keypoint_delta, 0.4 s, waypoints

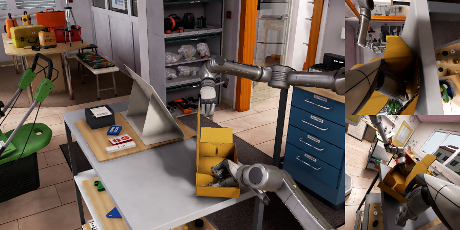R 156 590 1319, -1 98 -21, -13 -21 -97, 16, tips 16 28 122, 18 74 124, 7 47 80, -11 43 71. L 113 662 950, -81 56 17, -14 10 -98, 0, tips 19 -44 122, 20 -57 122, 7 -49 68, -11 -47 60. Base. Camera 692, -1 39 92, 100 2 0

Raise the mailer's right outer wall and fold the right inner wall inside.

R503510501500501503498499494t500501500i501499500m500500499r500501499 L502507500496495499496495499t504473484i505523484m500501500r500500500 B500500500
